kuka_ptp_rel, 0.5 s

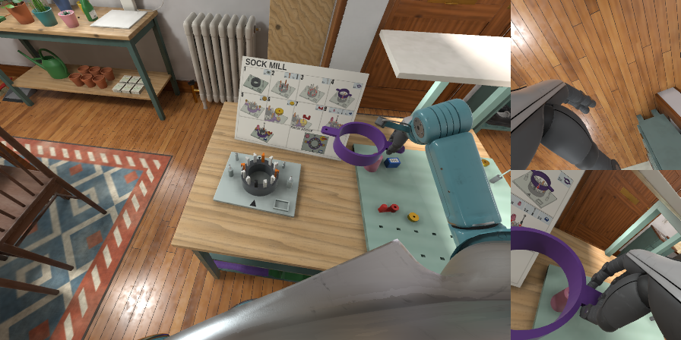R joints -5 33 28 120 11 -91 45, 363 -533 964, 6 -1 -100, 55 -83 4, 6, tips 16 34 124, 24 70 125, 6 40 110. L joints -44 15 -2 65 2 -54 1, -258 381 640, -95 20 -25, -27 -9 96, 96, tips 15 12 123, 21 -106 124, 4 -106 125. Torso joints 380. Base. Head -21 54. Camera 113 -26 1427, 55 -21 -81, -36 -93 0

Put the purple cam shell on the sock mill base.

R: PTP_REL {A1 8.65, A2 -1.64, A3 -16.49, A4 1.54, A5 -4.33, A6 -1.68, A7 1.54}
R: GRIP(0.0)
L: PTP_REL {A1 -0.10, A2 0.03, A3 0.02, A4 0.18, A5 0.04, A6 -0.06, A7 -0.01}
